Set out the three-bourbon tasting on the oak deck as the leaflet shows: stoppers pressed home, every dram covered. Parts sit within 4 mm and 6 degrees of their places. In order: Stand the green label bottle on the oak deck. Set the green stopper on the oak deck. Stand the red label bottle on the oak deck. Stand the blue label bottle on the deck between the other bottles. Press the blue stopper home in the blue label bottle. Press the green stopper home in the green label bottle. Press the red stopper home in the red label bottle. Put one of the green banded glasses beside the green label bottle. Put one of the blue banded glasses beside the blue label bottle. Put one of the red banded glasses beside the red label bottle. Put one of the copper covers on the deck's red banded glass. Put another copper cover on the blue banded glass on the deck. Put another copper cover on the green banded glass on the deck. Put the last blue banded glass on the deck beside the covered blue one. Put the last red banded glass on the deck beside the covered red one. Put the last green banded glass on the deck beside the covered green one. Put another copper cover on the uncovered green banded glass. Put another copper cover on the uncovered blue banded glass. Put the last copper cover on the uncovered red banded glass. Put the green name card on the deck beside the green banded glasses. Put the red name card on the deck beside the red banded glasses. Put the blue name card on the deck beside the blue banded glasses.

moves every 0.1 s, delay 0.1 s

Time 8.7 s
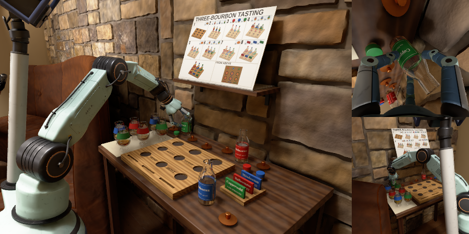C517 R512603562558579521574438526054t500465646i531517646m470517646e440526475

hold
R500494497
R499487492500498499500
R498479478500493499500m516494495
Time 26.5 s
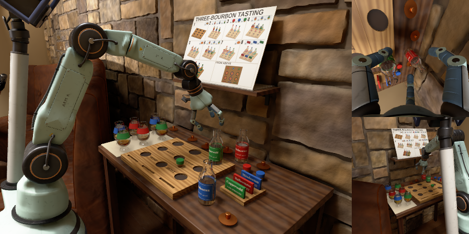C517 R541581487549586517584449517085t500449646i544526647m457525646e438502436

R537518490497512490500
R533518486497511491500
R524514488498508493500
R514510491498504496500
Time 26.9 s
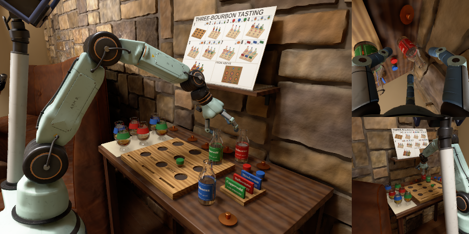C517 R555588482561579506579439506085t500449646i544526647m457525646e446507440

R506505495
hold
hold
R507509498500501500500t500503500i498499500m502499500
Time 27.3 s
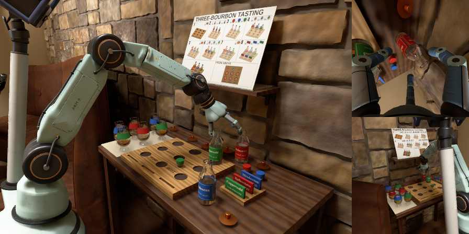C517 R557589481562578504578438506085t500449646i544526647m457525646e447508441

R515519498t500505500i496497500m504497500
R520526500t500505500
R521527500t500505500i496497500m504497500
R518522500t500505500i496498500m504498500
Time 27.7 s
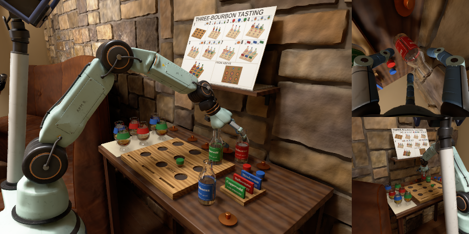C517 R565599481562579504579438505076t500454647i540523647m460523646e455514444

R511514501t500505500i496498500m504498500
R505507500t500505500i496498500m504498500
Rt500505500i496498500m504498500
R500500500t500505500i496498500m504498500
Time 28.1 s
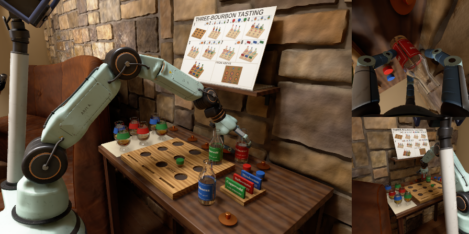C517 R568603481562579504578438505065t500460647i536521647m465520647e458517444

Rt500505500i495497500m504498500
Rt500505500m504498500
Rt500501500i499500500m504498500
Rt500499500m504497500
